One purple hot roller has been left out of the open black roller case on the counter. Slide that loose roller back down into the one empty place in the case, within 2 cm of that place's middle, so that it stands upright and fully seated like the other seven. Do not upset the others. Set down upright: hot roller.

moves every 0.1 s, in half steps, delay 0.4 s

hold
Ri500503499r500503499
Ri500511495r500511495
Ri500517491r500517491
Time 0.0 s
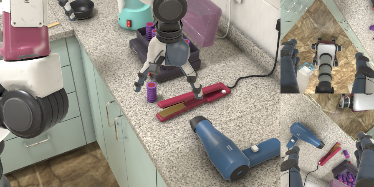C541 R516657433500600500407500536126t500425645i523574647m500574647r477574647e453551429 L431649516500600500593500464126t500576645i523426647m500426647r477426647e373559472

Ri500521487r500521487
Ri500517489r500517489
Ri500511492r500511492
Ri500507494r500507494
hold
Rt500501500m500499500
R498504507t500509500m500491500
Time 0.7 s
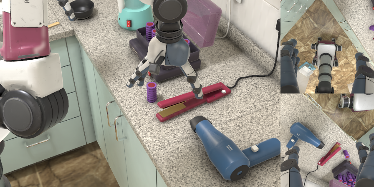C541 R516657433500600500407500536126t500424645i523595635m500574647r477595635e453551429 L431649516500600500593500464126t500576645i523426647m500426647r477426647e373559472

R496508520t500512500m500488500
R494514538501500499500t500511500m500489500
R492522556504500499500t500509499m500490499
R489530573506500497500t500507499m500489499
R486536587506500497500t500506500m500489500
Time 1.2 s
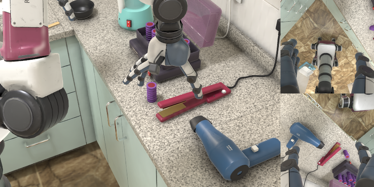C541 R516657433500600500407500536126t500427645i523602629m500571647r477602629e453551430 L431649516500600500593500464126t500576645i523426647m500426647r477426647e373559472

R484538594509500497500t500507500m500488500e499524534
R484538597509502497500t500507500m500487500e502524531
R485540596509502497500t500508500e512520524
R485540596509500497500t500509500m500495500e519520523
R485542596510500496500t500509500m500497500e514528530
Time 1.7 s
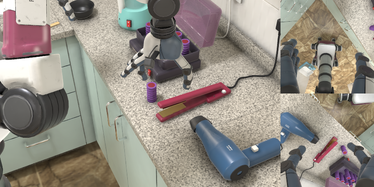C541 R514664450502600503407501536094t500441645i523602629m500552646r477602629e451556438 L431649516500600500593500464126t500576645i523426647m500426647r477426647e373559472

R485548593510500496500t500509500e513534534
R487556589509500497500t500498500m500498500e526536531
R487562583509500497500t500505500i500499502m500487499r500499502e530540532
R491568566509500497500t500501499i500501500m500500501r500501500
R494568546507500499500t500504499m500503500
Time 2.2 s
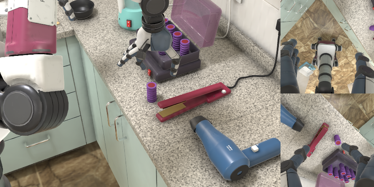C541 R510675476504600509407501537071t500451645i523602629m500540646r477602629e453563446 L431649516500600500593500464126t500576645i523426647m500426647r477426647e373559472

R496558528t500504500m500506500
R499542514504500499500
R501524504
R501510499
Rt500501500
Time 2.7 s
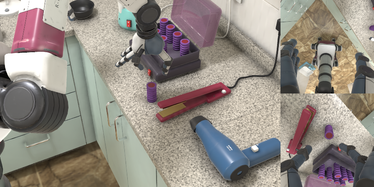C541 R507692495506599515407500537063t500456645i523603629m500536647r477603629e459575456 L431649516500600500593500464126t500576645i523426647m500426647r477426647e373559472

R500500500
hold
R499504501
R499512501m500499500
R500526503t500505500m500495500
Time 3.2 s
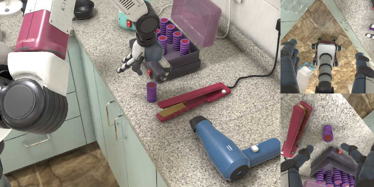C541 R507698497506598516407500537062t500459645i523602630m500539646r477602630e462579458 L431649516500600500593500464126t500576645i523426647m500426647r477426647e373559472

R498540504
R498548504t500505500m500495500
R500550503500502500500t500501500m500499500e522530512
R499540501t500505499i500499500m500493499r500499500e522526509
R500528500t500504500i500501499m500496500r500501499
R500516500t500512500i500501499m500488500r500501499
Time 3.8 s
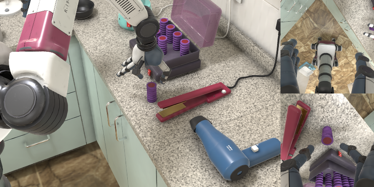C541 R506703497506598516407500537056t500462645i523602630m500536646r477602630e464582460 L431649516500600500593500464126t500576645i523426647m500426647r477426647e373559472

Rt500512500
Rt500503499m500496499
Rt500507498i500499500m500490497r500499500
Rt500502500i500502498m500497500r500502498
Rt500507499i500501499m500492499r500501499
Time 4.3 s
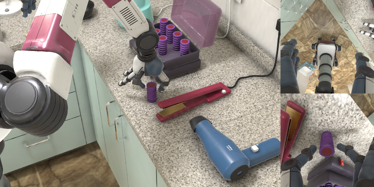C541 R506713498507598516407500538043t500468645i523600631m500529646r477600631e468588462 L431649516500600500593500464126t500576645i523426647m500426647r477426647e373559472

Rt500510498i500499501m500487496r500499501
Rt500511497i500496503m500484495r500496503
Rt500511497i500494504m500484494r500494504
R500492500i500494504r500494504
R500480500i500493504r500493504
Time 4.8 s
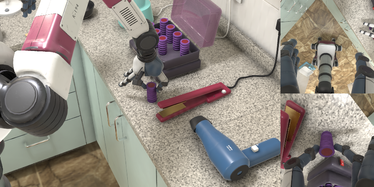C541 R506713498507598516407500538030t500474645i523598633m500522646r477598633e468588462 L431649516500600500593500464126t500576645i523426647m500426647r477426647e373559472

R500462500i500493504m500484495r500493504
R500442500i500493504r500493504
R503426506i500493504r500493504
R508414514i500493504r500493504e462462483
R516418535e469478490
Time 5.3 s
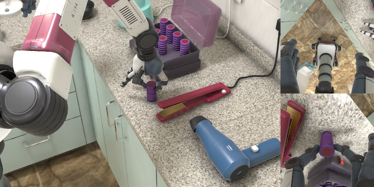C541 R506711498506598516407500538028t500475645i523591638m500521646r477591638e467587462 L431650516500600500593500464126t500576645i523426647m500426647r477426647e373559472

R526434555e481502504
R536456571e502528517
R541478582e520548525
R545494587e533562529
R544500588e543570528
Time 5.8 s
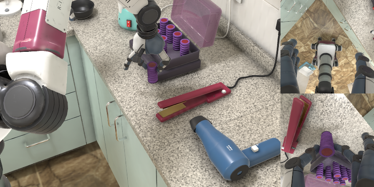C541 R508691501507598516407500538028t500475645i523580644m500521646r477580644e459578458 L431649516500600500593500464126t500576645i523426647m500426647r477426647e373559472

R540508581e547572521
R536518568
R525524548
R512526524
R504520510
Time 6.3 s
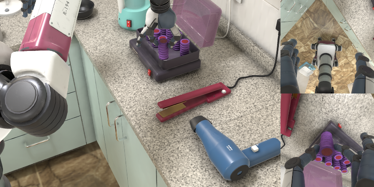C541 R519685523506599515407500538028t500475645i523579645m500521646r477579645e464591464 L431649516500600500593500464126t500576645i523426647m500426647r477426647e373559472

hold
hold
hold
hold
R500506500
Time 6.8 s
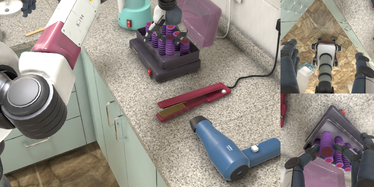C541 R524690533506599515407500538028t500475645i523579645m500521646r477579645e472606467 L431649516500600500593500464126t500576645i523426647m500426647r477426647e373559472

R499514501
R499524501
R497532503500498500500
R497532503
R499526501
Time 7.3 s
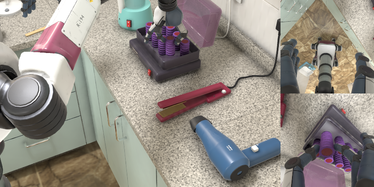C541 R524691534507598516407500538028t500475645i523579645m500521646r477579645e472606467 L431649516500600500593500464126t500576645i523426647m500426647r477426647e373559472

R500518500
R500514500
R500508500
hold
hold
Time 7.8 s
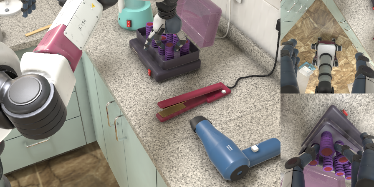C541 R524699534506598516407500537028t500475645i523579645m500521646r477579645e473611468 L431649516500600500593500464126t500576645i523426647m500426647r477426647e373559472

Rt500508498i500499500m500488496r500499500
Rt500503499m500496499
Rt500499500i500501500m500501500r500501500
Rt500498500i500501500m500502500r500501500
Rt500497500m500503500
Rt500496500m500504500
Rt500493500i500511494m500507500r500511494
Rt500495500i500517489r500517489
Ri500516489r500516489
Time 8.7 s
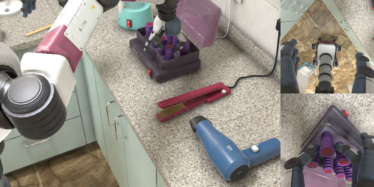C541 R524700534506598516407500537032t500474645i523580645m500524646r477580645e473612468 L431649516500600500593500464126t500576645i523426647m500426647r477426647e373559472

Ri500513490m500502500r500513490
R500498500t500499500i500508493r500508493
R500490500i500506496r500506496
R500476500t500496500m500504500
R500456500t500488500m500512500
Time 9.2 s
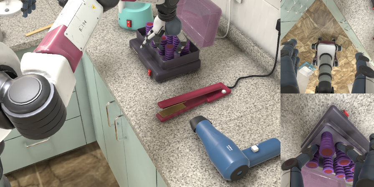C541 R524700534506598516407500537045t500468645i523593637m500530646r477593637e473612468 L431649516500600500593500464126t500576645i523426647m500426647r477426647e373559472

R500440497
R499424482e485436487
R497418465e478418479
R495430439e470410473
R493450416e466412469
